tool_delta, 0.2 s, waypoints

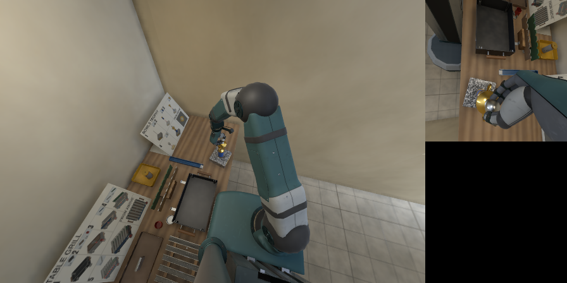R 58 750 470, 51 80 32, -67 60 -43, 24, tips 15 27 124, 21 65 125, 4 65 125. Camera 1026, 0 85 52, 100 0 0

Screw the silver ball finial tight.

R498500500500536547485t502523493i499486496m501492497
